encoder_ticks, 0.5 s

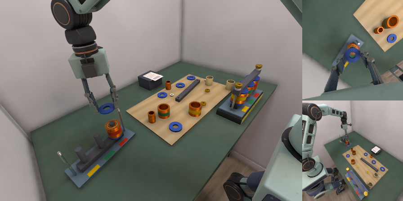R joints -24 39 1 76 -1 66 56, 559 243 989, 0 -1 -100, -50 -87 1, 55. Torso joints 349. Base. Camera 130 384 1276, 64 -52 -57, -68 -73 -9
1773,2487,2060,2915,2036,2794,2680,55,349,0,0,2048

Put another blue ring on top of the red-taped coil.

1774,2529,2059,2956,2038,2707,2679,50,350,0,0,2048
